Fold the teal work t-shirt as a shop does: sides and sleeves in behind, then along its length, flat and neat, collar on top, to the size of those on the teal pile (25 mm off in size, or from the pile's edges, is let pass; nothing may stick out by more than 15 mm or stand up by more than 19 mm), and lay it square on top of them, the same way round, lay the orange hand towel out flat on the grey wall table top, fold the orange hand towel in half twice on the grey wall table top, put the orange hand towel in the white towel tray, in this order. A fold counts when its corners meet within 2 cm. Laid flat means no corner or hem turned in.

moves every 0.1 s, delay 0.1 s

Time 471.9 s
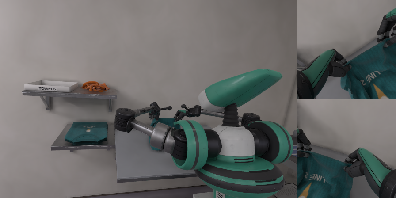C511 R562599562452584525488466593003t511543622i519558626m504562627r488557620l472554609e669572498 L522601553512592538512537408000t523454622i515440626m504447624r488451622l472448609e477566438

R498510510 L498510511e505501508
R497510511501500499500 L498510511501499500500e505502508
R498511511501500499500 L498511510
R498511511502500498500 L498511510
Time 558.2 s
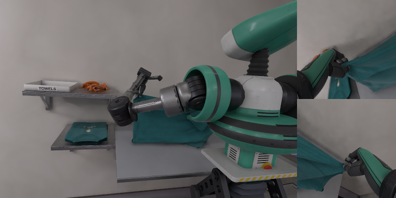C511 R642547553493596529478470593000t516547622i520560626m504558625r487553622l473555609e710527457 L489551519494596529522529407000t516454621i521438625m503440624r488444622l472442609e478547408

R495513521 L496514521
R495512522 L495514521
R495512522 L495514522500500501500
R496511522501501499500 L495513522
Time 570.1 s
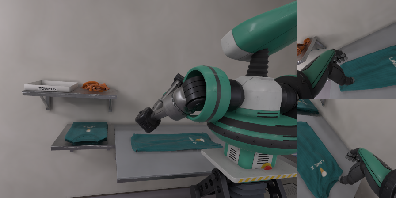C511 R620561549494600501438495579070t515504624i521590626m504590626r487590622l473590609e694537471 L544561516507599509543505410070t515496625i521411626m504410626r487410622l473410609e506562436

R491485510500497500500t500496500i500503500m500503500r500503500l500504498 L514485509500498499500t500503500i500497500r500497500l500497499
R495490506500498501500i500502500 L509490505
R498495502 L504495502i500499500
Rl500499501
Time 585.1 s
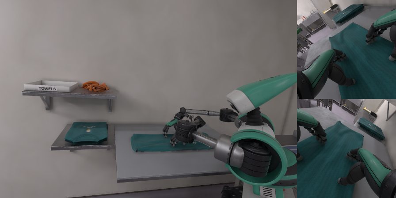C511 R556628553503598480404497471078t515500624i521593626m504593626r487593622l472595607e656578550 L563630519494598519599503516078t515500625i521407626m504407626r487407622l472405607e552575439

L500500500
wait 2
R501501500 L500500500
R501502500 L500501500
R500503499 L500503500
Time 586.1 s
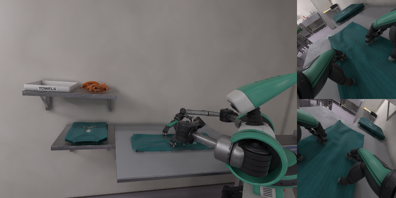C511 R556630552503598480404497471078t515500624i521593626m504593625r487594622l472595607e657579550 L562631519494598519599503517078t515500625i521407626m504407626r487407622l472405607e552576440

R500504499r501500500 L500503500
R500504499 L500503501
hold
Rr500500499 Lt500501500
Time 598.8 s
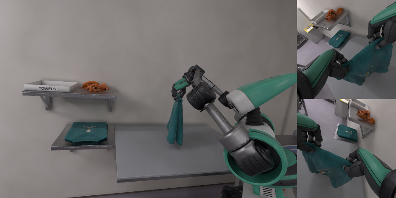C511 R560546550503598478401506511002t515544622i519561626m504561625r487559621l472557609e648546543 L554548516510598519597495475002t516458622i519440626m503441625r487447622l472445609e559527421

R504488494502508507500 L495487496502506507500
R502487492502507507500 L494487495502506507500
R500487491502507507500 L493487494503506507500
R499487490503507507500 L492487492503507507500
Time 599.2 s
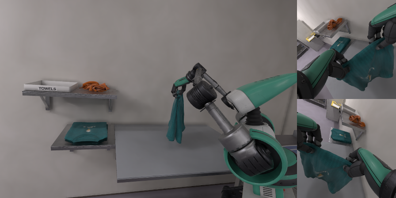C511 R561541547491598481402495522002t515544622i519561626m504561625r487559621l472557609e655546544 L552543515502598521594505466002t517457622i519440626m503441625r487447622l472445609e558526418

R498488488503507507500e510497499 L490488490503507508500
R497488487503506507500e511496498 L489488490503507508500
R496489486503506507500i501479492 L488489489503506507500i501521492
R494490485503505507500 L488490488503506507500
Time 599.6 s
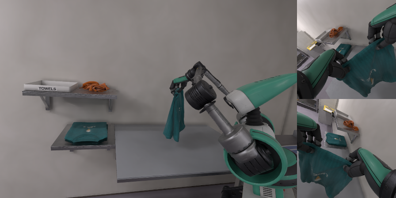C511 R560536543479597486406484530002t515544622i519562626m504561625r487559621l472557609e659545544 L547538511494597525589517457002t517457622i519439626m503441626r487447622l472445609e554525411

R493491485503505507500 L487491488503506506500t502473486m501510495
R493493484503504507500 L487492487503506506500r500501500
R493494484503504506500m500490496 L487494487503505506500
R492495484503504505500 L488495486503504505500l500501500
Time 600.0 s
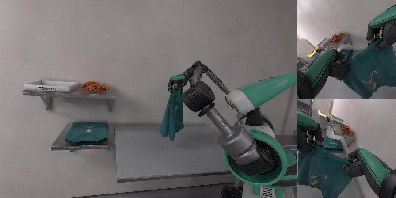C511 R557533537469595491410474535002t516544622i523561626m504561625r487559621l472557609e660544544 L542535506487595530583526451002t518457622i523440626m503441626r487448622l472445609e550525403

R491495483503504505500 L488495486503504505500
R491496483503503505500t503525487l500499500 L487496484503503505500t501473486
R490496482503503505500 L486496484503503505500
R489496481503503505500 L485496483502503504500
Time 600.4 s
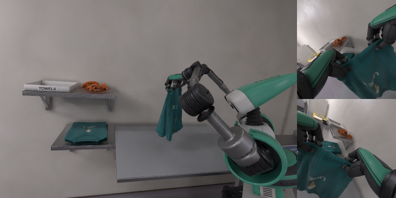C511 R553531530463593497414467539002t516544622i523561626m504561625r487559621l472556609e660543543 L537533500482592534579534449002t518457622i523440626m503441626r487448622l472446609e546527395

R488496479503503504500e494491495 L484496482502503504500
R488497479502502504500e493490494 L484497481503503504500m501511495e492507475
R487498478502502504500 L484497480503503504500e493507474
R486498478502502504500 L484496479502503503500e494508475
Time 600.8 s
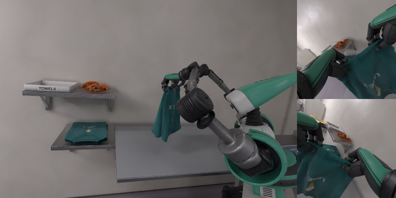C511 R548530522457590501418460540002t516545622i523561626m504562625r487559621l472556609e657540541 L530532493478590538574541446002t518457622i523440626m503441626r487448622l472446609e542530386

R485498478503502503500 L483498479502502503500e494510476
R485499479502502503500 L483499480502502503500
R487498481502501503500 L485499482
R490500485 L489499485501501502500
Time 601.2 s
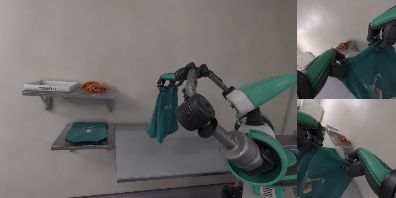C511 R542529514453588505421455541002t516545622i523561626m504562625r487559621l472556609e652536539 L524531485475588541570545445001t519457622i523440626m503441626r487448622l472446609e540534376

R494500490501500501500 L493499490
R496499494 L496499494
hold
hold
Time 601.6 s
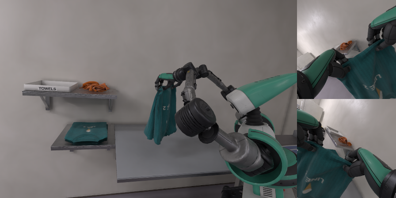C511 R539529510452588506421454541002t516545622i523561626m504562626r487559621l472556609e649534537 L521531481474587542569547445001t519457622i523440626m503441626r487448622l472446609e539537371

hold
hold
hold
hold
L501499500
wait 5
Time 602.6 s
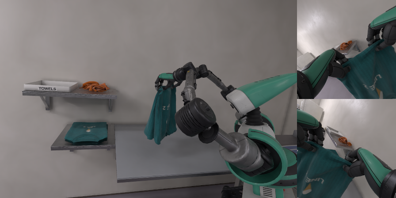C511 R539529510452588506421454541002t516545622i523561626m504562626r487559621l472556609e648534537 L521531481474587542570547445001t519457622i523440626m503441626r487448622l472446609e539537371

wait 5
B501504498
B502510496
B504516492
B505521490
B507527487
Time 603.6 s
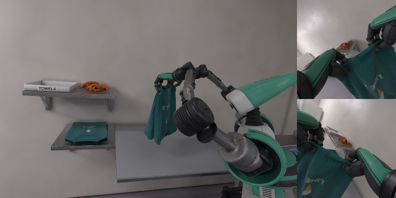C511 R538529509452588506422454542002t516545622i523561626m504562626r487559621l472556609e647534534 L520531481475587542569547445001t519457622i523440626m503441626r487448622l472446609e536537370

B508532484
B510537481
B511542479
B513547476
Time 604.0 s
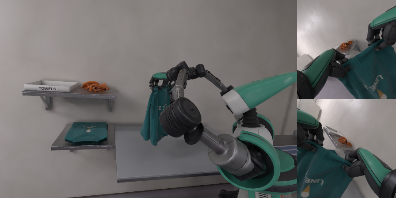C511 R532529505452588509424454545002t516545622i523561626m504562626r487559621l472556609e643534526 L513531477477587543566547442001t519457622i523440626m503441626r487448622l472446609e524537366

B514552474
B515556472
B515559470
B517563468
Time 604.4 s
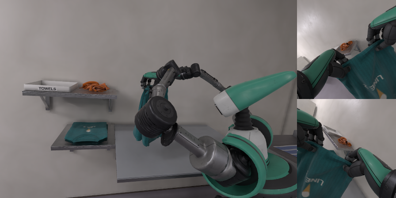C511 R523529499453588512427454551002t516545622i523561626m504562626r487559621l472556609e634534512 L501531473480587545562547437001t519457622i523440626m503441626r487448622l472446609e505537361

B518566467
B519569466
B519571465
B520574463
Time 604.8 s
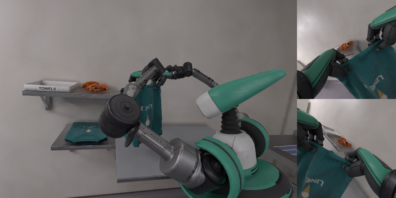C511 R510529492454588516432454557002t516545622i523561626m504562626r487559621l472556609e622534495 L486531468484587546556547432001t519457622i523440626m503441626r487448622l472446609e480537356

B521575462
B521576461
B521577461
B521578461
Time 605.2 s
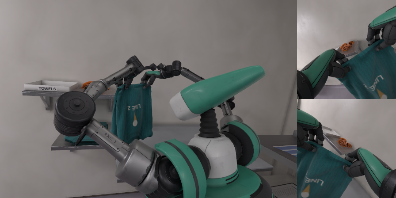C511 R494529485456588521438454564002t516545622i523561626m504562626r487559621l472556609e607534477 L468531464489587548549547426001t519457622i523440626m503441626r487448622l472446609e450537354

B522578462
B522577462
B521575462
B520574462
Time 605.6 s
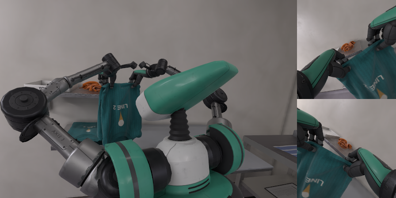C511 R477529481459588526446454570002t515545622i523561626m504562626r487559621l472556609e588534460 L449531462494587549540547421001t519457622i523440626m503441626r487448622l472446609e419537355

B520573463
B520571465
B519568466
B517565468
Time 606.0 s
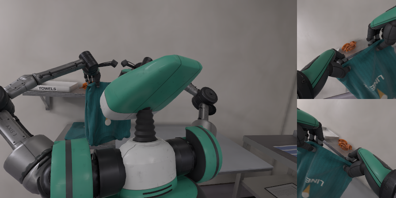C511 R462529478462588530453454575002t515545622i523561626m504562626r487559621l472556609e569534446 L431531463499587549532547418001t519457622i523440626m503441626r487448622l472446609e390537359

B516562469
B516558471
B515554473
B513549475
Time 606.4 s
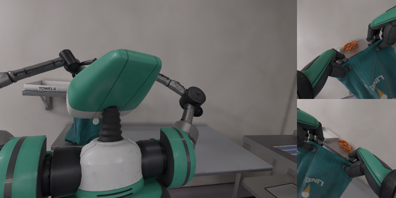C511 R447529477465588533460454579002t515544622i523561626m504562626r487559621l472556609e552534435 L416531464504587549524547415001t519457622i523440626m503441625r487448622l472446609e366537365

B512545477
B511540480
B509535483
B507530485
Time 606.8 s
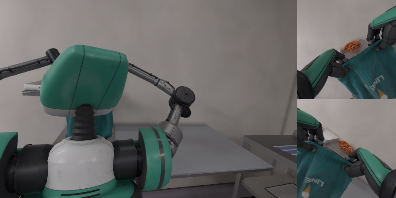C511 R437529477467588535465454582002t515544622i523561626m504562626r487559621l472556609e539534429 L405531467507587549519547414001t519457622i523440626m503441625r487448622l472446609e349537370

B506525487
B505519490
B503513494
B502508497
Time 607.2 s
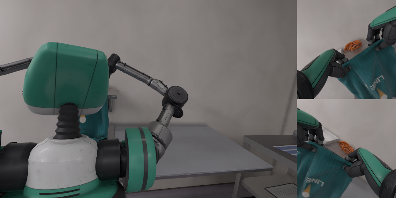C511 R431529477468588536468454583002t515544622i523561626m504562626r487559621l472556609e531534425 L399531468509587548516547413001t519457622i523440626m503441625r487448622l472446609e339537374

hold
hold
hold
hold
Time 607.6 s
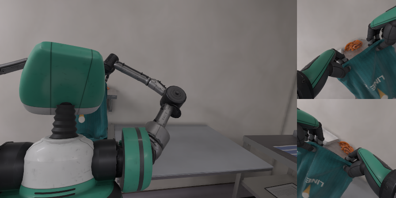C511 R430529478469588537469454583002t515544622i523561626m504562626r487559621l472556609e530534425 L398531469509587548515547413001t519457622i523440626m503441625r487448622l472446609e337537375

hold
R499502499 L499502500499500500500
R500505499500499500500 L500505500499499501500
R501510499501499500500 L501510499500499501500
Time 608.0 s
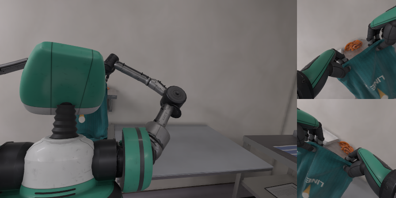C511 R430529478468588537469454583002t515544622i523561626m504562626r487559621l472556609e530534425 L398531469509587548515546413001t519457622i523440626m503441625r487448622l472446609e337537375

R501515500503500501500 L501515499503500501500
R501522499506501501500 L499521499506500502500
R500526498507501501500 L498526498507500502500
R500529498507501501500 L499528498507500502500
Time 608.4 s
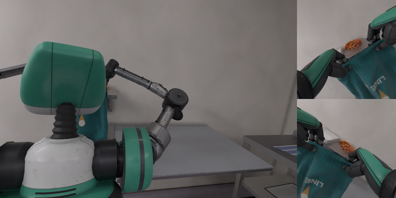C511 R431536478468586540469450581002t515544622i523561626m504562626r487559621l472556609e533537425 L398537469507586551515550414001t519457622i523440626m503441625r487448622l472446609e335539374

R500530498507500501500e511511499 L499530498507500502500e489513493
R501530498508500501500 L499530499507501503500e489514493
R501529497508500501500 L499530498507501503500e491514495
R501530498508501502500 L499530498508501502500e491516496
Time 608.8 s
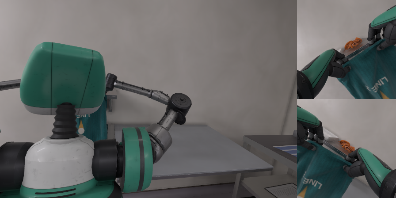C511 R430547477466581549470442576002t515545622i523561626m504562626r487559621l472556609e537542425 L397549468504580559513558420001t519456622i523439626m503441625r487448622l472446609e331545371

R500530498508501502500 L499530498508500502500e492515497
R501530498507500501500 L499530499507500502500
R500528498507500501500 L499528499507501502500
R500525498506500501500 L500524499506501502500
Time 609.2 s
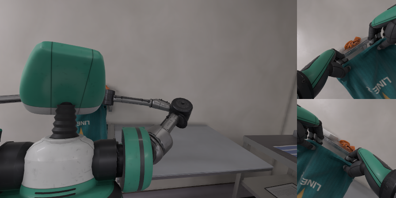C511 R431559477465574558472433569002t515545622i523561626m504562626r487559621l472556609e540548426 L396561468501574567510567426001t519456622i523439626m503441626r487448622l472446609e328551370

R500520498505500501500 L500520499505500501500
R501513499504500501500 L500513499504500501500
R501508499 L500508499
R500504499501500500500 L500503499
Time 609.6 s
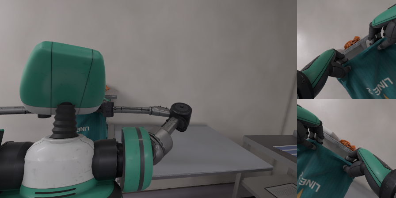C511 R431567477464569563474428564002t515545622i523561626m504562626r487559621l472556609e541553428 L396570468500569573508572432001t519456622i523439626m503441626r487448622l472446609e326557370

hold
hold
hold
hold
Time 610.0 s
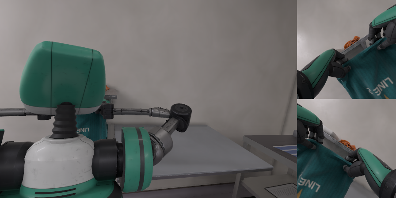C511 R431569477464568563474427563002t515545622i523561626m504562626r487559621l472556609e540554428 L396571468500568573508573432001t519456622i523439626m503441626r487448622l472446609e326557370

hold
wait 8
B502500500
B503500500
B505500500
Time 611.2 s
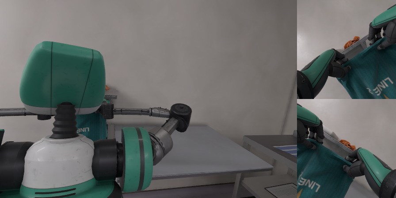C511 R430568477464568563474427563002t515545622i523561626m504562626r487559621l472556609e540553428 L396570468500568573508573432001t519456622i523439626m503441626r487448622l472446609e326557371

B506500500
B509500500
B510500500
B511500500
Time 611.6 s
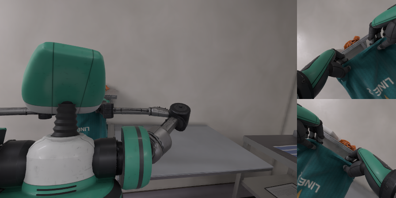C511 R430568480464568563474427563002t515545622i523561626m504562626r487559621l472556609e540553431 L396570471500568573508573432001t519456622i523439626m503441626r487448622l472446609e325557373

B512500500
B514500499
B515500499
B516500500
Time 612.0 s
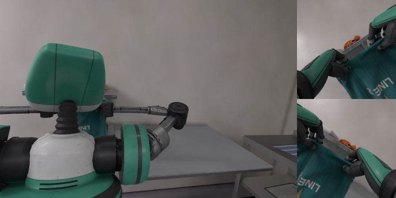C511 R429568485464568563474427563002t515545622i523561626m504562626r487559621l472556609e539553436 L395570476500568573508573432001t519456622i523439626m503441626r487448622l472446609e324557378

B516500500
B517500500
B517500500
B518500500
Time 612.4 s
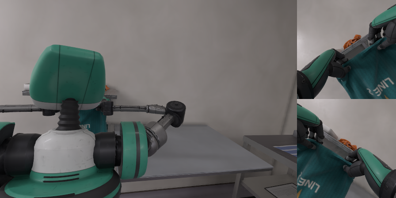C511 R427569491464568563474427563002t515545622i523561626m504562626r487559621l472556609e537553442 L393570483500568573508573432001t519456622i523439626m503441626r487448622l472446609e322557384

B518500500
B518500500
B517500500
B517500499
